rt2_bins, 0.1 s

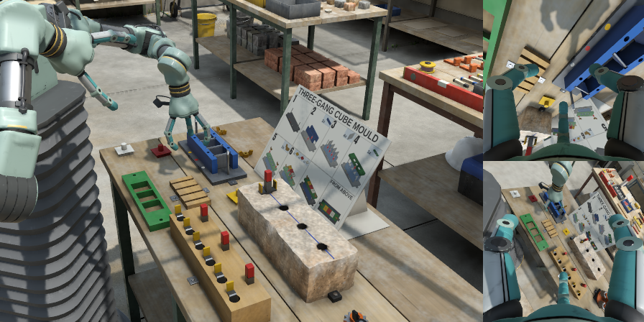R 357 -68 467, 19 79 -58, 97 -23 2, 142, tips 0 -82 147, 71 41 147, -71 41 147. L 396 315 121, 14 3 -99, -31 95 -1, 88, tips 0 53 147, 44 -25 146, -45 -26 147. Base. Camera 882 -1011 831, -21 85 -49, 97 24 0

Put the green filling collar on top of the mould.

0 128 128 128 128 128 128 0 128 128 128 128 128 128 128 128 128 120 115 128 128 135 97 94 128 128 128 128 128 128 128 128 128 128 128 128
